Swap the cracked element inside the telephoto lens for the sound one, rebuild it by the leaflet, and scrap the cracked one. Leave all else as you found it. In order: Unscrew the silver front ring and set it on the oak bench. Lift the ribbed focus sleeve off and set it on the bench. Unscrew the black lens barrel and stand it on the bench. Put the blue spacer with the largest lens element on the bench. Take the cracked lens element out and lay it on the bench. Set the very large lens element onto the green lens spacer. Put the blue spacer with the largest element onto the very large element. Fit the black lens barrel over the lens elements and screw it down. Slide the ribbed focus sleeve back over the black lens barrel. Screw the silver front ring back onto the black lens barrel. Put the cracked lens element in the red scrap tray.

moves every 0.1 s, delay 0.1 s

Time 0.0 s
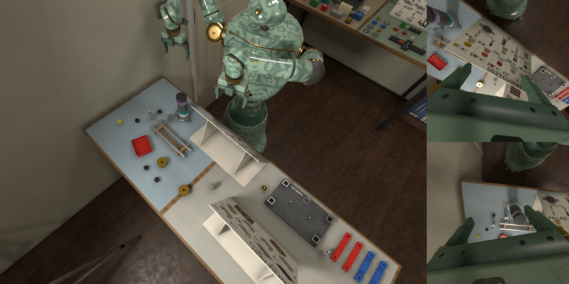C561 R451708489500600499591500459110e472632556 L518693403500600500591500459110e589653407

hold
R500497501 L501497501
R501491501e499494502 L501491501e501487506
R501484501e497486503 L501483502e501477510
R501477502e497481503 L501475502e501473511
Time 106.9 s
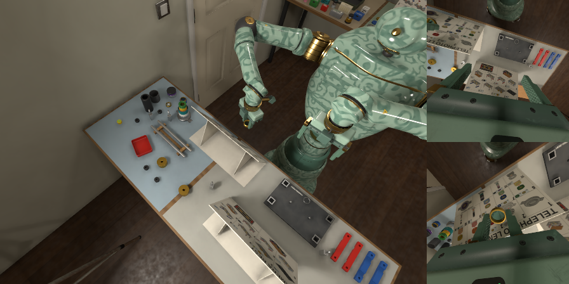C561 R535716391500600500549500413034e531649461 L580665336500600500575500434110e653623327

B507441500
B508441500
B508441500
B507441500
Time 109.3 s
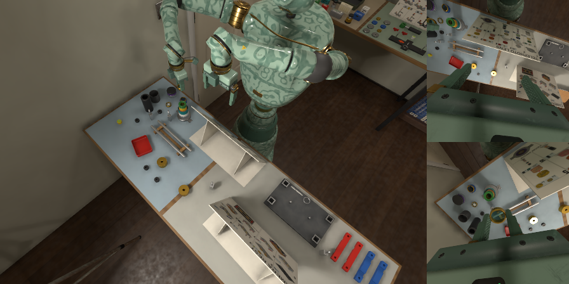C561 R459716442500600500549500413034e453649514 L504665387500600500575500434110e575623380

R500506503500492500500
R499514505500483500500
R498525508499471500500
R497533510499461500500
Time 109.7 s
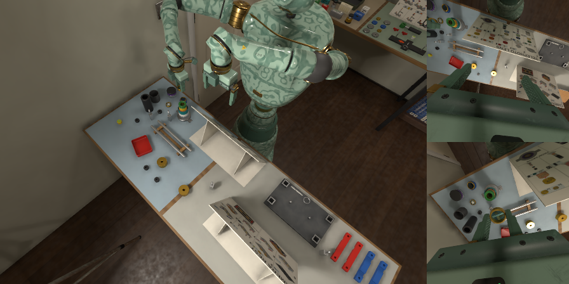C561 R458720444500600501564500423034e452651515 L504665387500600500575500434110e575623380

R496536512499456500500
R497537512499455500500
R497537512499455501500
R497535512499458501500
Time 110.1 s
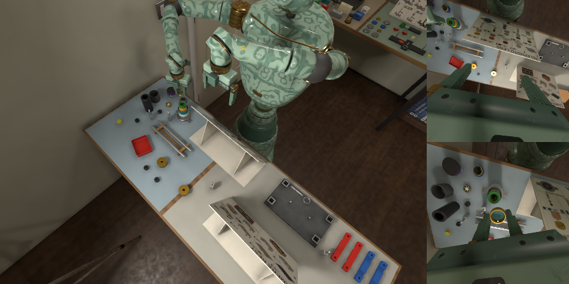C561 R456737449500600501598500478034e452661518 L504665388500600500575500434110e575623380

R497527510499466500500
R498518506500476500500
R500509502500488500500
R501503501500496500500
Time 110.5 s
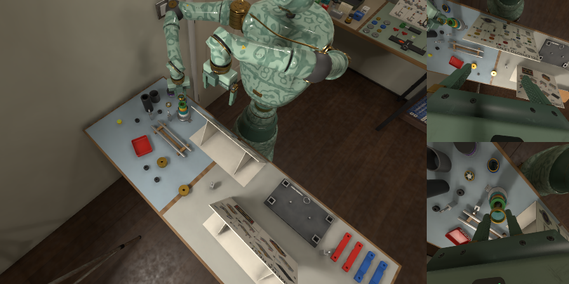C561 R455748452500600501597500523034e452668521 L504665388500600500575500434110e575623380

hold
hold
hold
R500506500
R500513500
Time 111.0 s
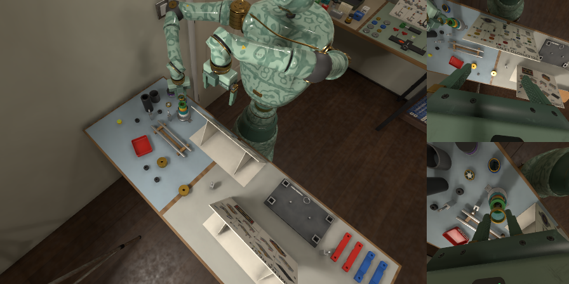C561 R455748452500600501597500524034e452668521 L504665388500600500575500434110e575623380

R500519500
R500520500e500506494
R500517501e500505495
R500512501e500504497
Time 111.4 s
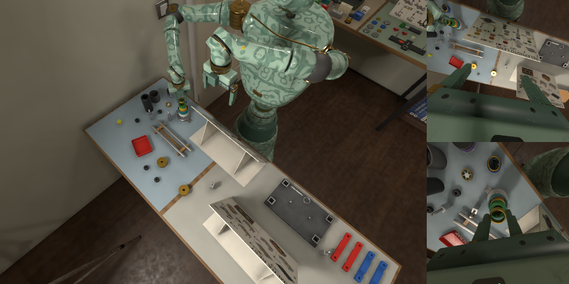C561 R455756452500600501597500524034e452671519 L504665388500600500575500434110e575623380

R500510501
R500508500
hold
R501501500
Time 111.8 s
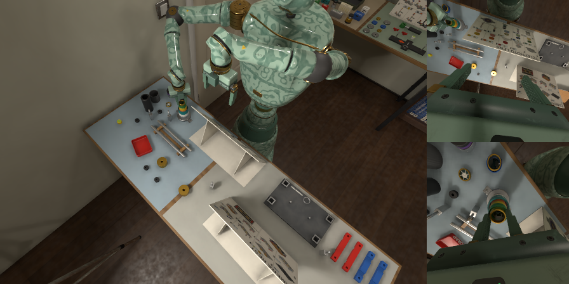C561 R455761452500600501597500524034e452673517 L504665388500600500575500434110e575623380

hold
hold
R500500500500500500514
hold
hold
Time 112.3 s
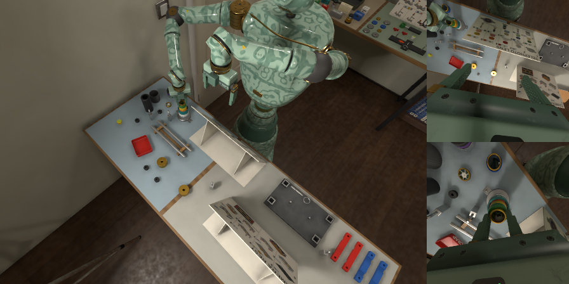C561 R455761452500600501597500524045e452673517 L504665388500600500575500434110e575623380

hold
R501494501
R501485501
R500481504500501500516
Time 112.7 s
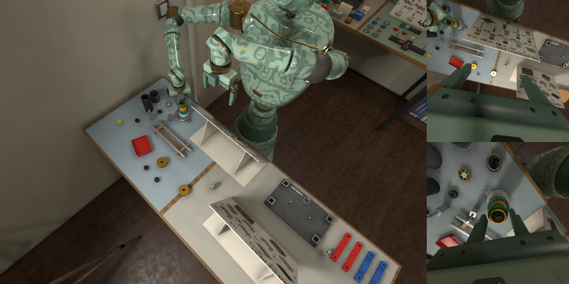C561 R455760452500600501597500524048e452673518 L504665388500600500575500434110e575623380

R499483510500502500500
R498495520500504500500
R497512530500508500500
R497525538500510500500
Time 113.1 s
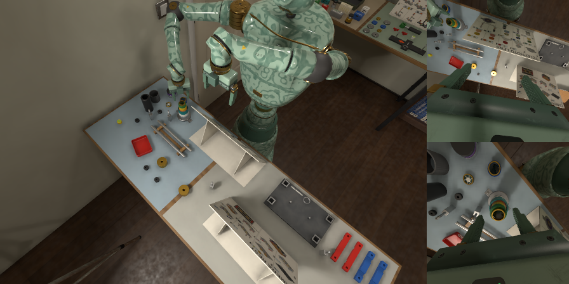C561 R454754457500600500598500521064e453670524 L504665387500600500575500434110e575623380

R496530540500510500500
R496532538500509500500
R497533532500508500500
R498531523500506500500
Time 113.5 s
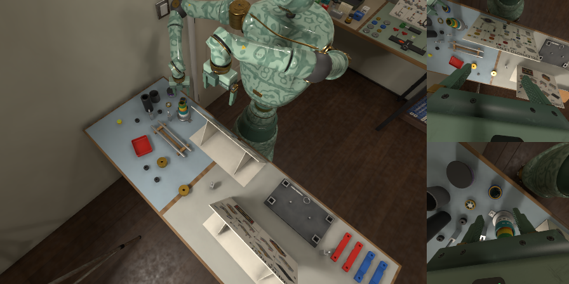C561 R453767473500600500600500506064e456673535 L504665388500600500575500434110e575623380

R499526512
R500517504
R500507501
hold
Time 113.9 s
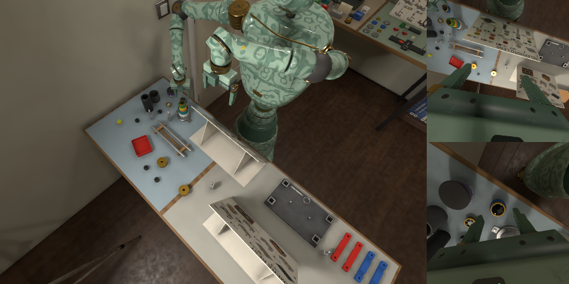C561 R452778479500600500600500501064e457676535 L504665388500600500575500434110e575623380

R501500500
hold
hold
hold
R500505500
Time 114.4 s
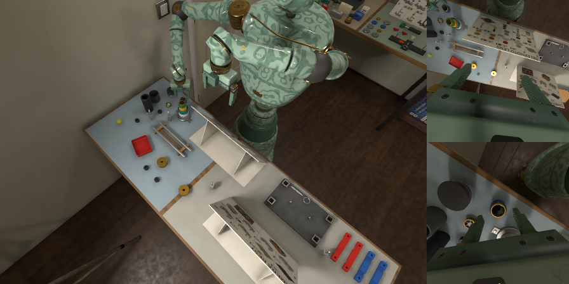C561 R452779479500600500600500501064e457677535 L504665388500600500575500434110e575623380

R501511500
R501517500
R500521501e498508489
R500519501e498507489
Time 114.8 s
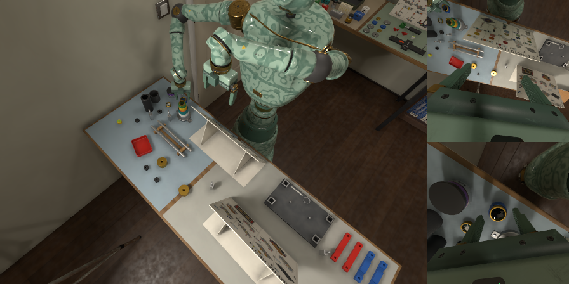C561 R452785479500600500600500501064e457679533 L504665388500600500575500434110e575623380

R500513500
R501507500
hold
hold
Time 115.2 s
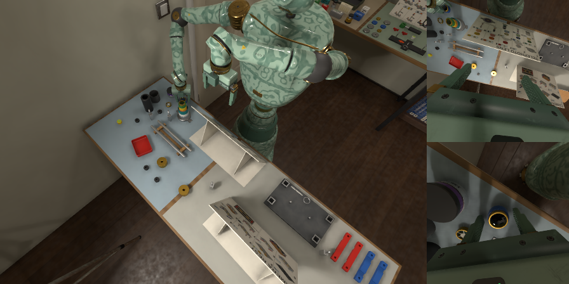C561 R452790479500600500600500501064e456681529 L504665388500600500575500434110e575623380

R500499500500500500494
hold
hold
R501500500500500500494
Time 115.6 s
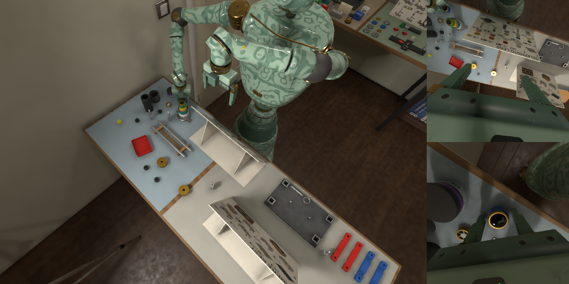C561 R452790479500600500600500501058e456681529 L504665388500600500575500434110e575623380

hold
R501500500500500500494
R500499500
R500499501500500500494
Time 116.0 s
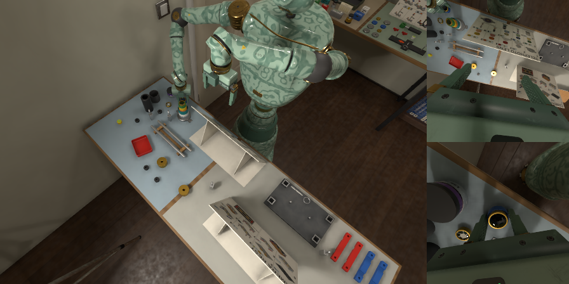C561 R452790479500600500600500501046e456682529 L504665388500600500575500434110e575623380

hold
hold
hold
R500499500500500500494
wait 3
R501491500
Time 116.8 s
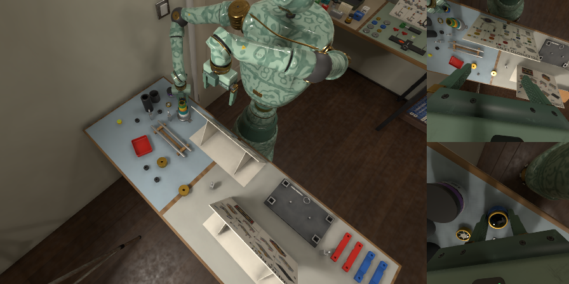C561 R452790479500600500600500501043e456681529 L504665388500600500575500434110e575623380

R501481500
R501470500
R501462499
R501459499
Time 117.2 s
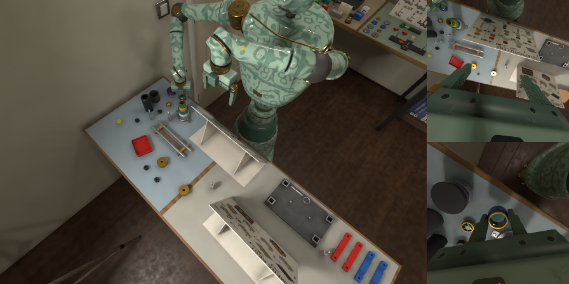C561 R452780479500600500600500501043e456678533 L504665388500600500575500434110e575623380

R501459500
R500459499
R501461497
R501465488
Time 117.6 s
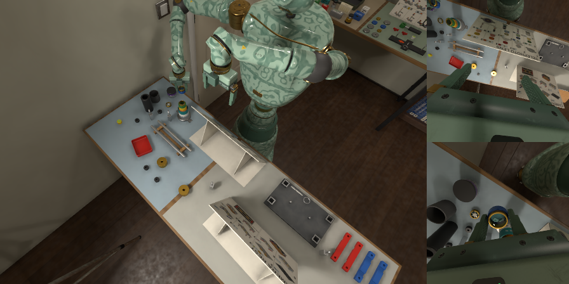C561 R452762479500600500600500501043e459671541 L504665388500600500575500434110e575623380

R502471477500500500500
R503482463e488497472
R504492455e484497457
R504497454e486499454
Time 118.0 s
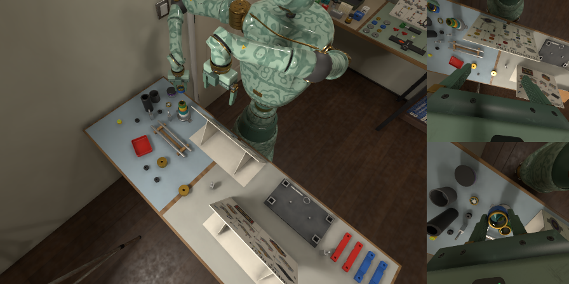C561 R453752467500600500600500501043e457669537 L504665388500600500575500434110e575623380

R504500460e491503461
R503506473
R502511487
R501508496
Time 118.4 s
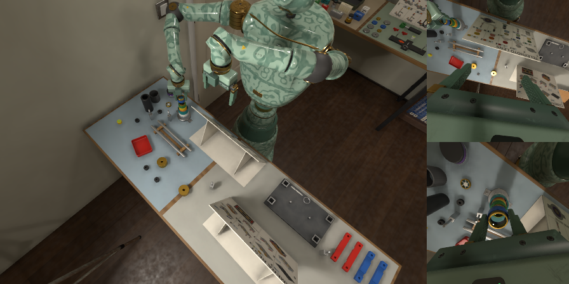C561 R455754452500600500600500501043e452670520 L504665387500600500575500434110e575623380

hold
hold
hold
R501504501
R501510501
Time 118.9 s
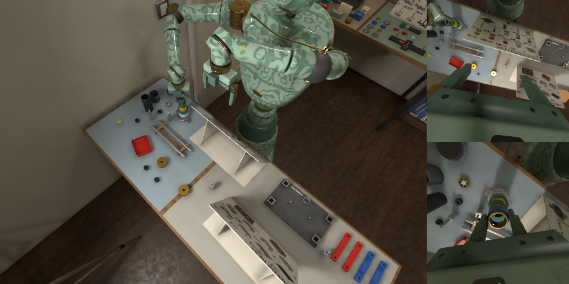C561 R455755452500600500600500501043e452671519 L504665388500600500575500434110e575623380

R501511501
R500509501
R500505501
hold
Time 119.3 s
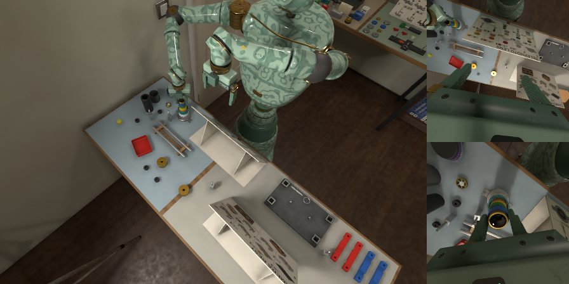C561 R455760452500600500600500501043e452673518 L504665387500600500575500434110e575623380

hold
hold
R500500500500500500514
hold
hold
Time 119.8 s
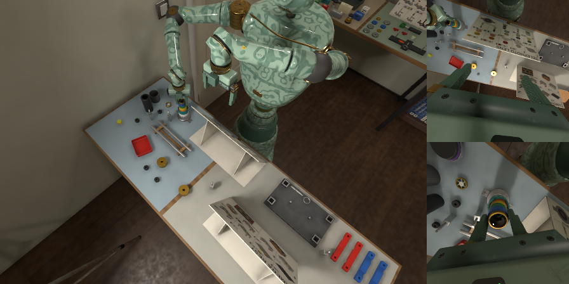C561 R455760452500600500600500501043e452673518 L504665388500600500575500434110e575623380

hold
R501494500
R501483500
R497472501
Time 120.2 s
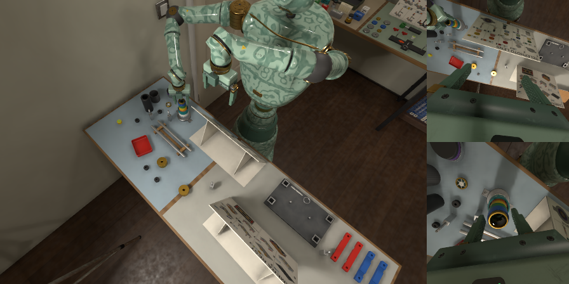C561 R455759452500600500600500501057e452673518 L504665388500600500575500434110e575623380

R492465502
R479471504500499500515
R463487507500498500500
R452502510500498500500
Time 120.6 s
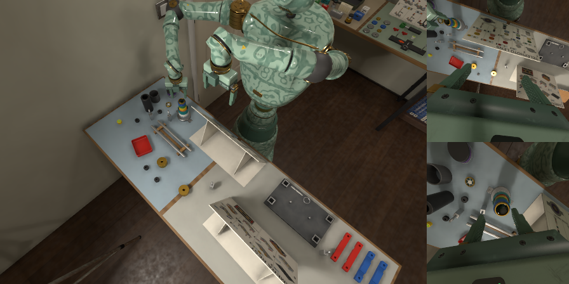C561 R451747453500600500600500502071e452668523 L504665388500600500575500434110e575623380

R448509511500497500500
R446511512500497500500
R446512512500497501500
R446512512
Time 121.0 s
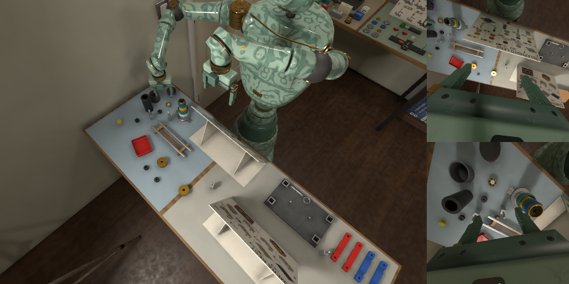C561 R429749458501600500600499506072e452669523 L504665388500600500575500434110e575623380

R446512511500498502500e498508478
R452511510500497502500
R463508508
R478505505
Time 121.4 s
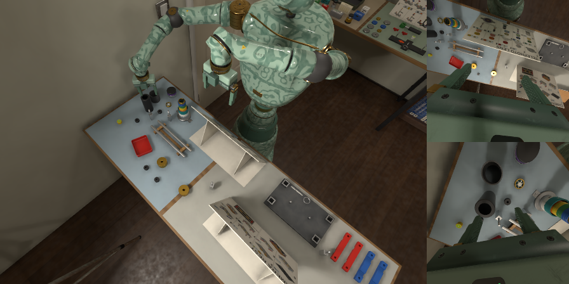C561 R407754463501600500600499509072e452673514 L504665388500600500575500434110e575623380

R491502502
R498500500
hold
R500500500
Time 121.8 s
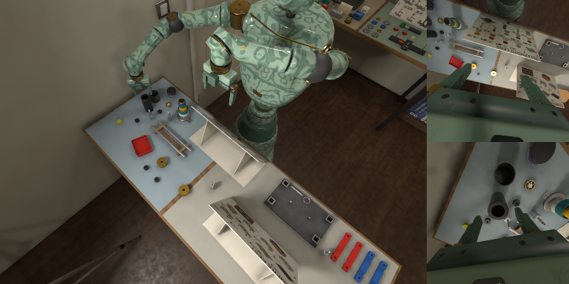C561 R401756464500600500600500510072e452675510 L504665388500600500575500434110e575623380

hold
hold
R501509500
R501519500
R500527500
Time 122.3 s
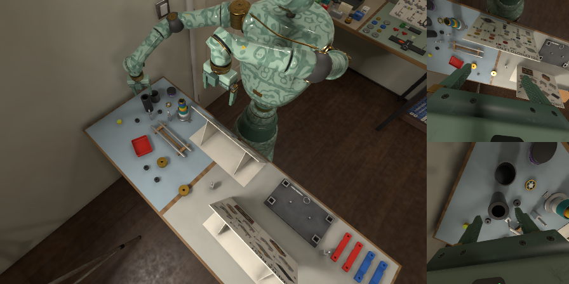C561 R401757464500600500600500510072e452676510 L504665388500600500575500434110e575623380

R499529499
R500527499
R501522500
R501513500
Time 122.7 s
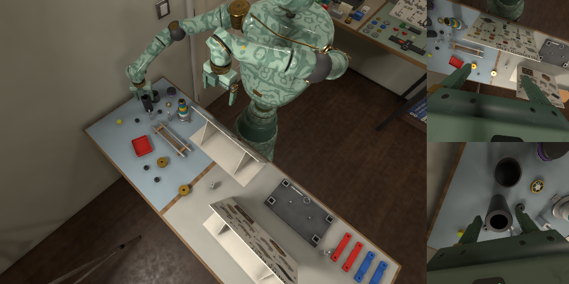C561 R401769464500600500600500510072e454684504 L504665387500600500575500434110e575623380

hold
hold
R500499500500500500460
R500499500500500500460
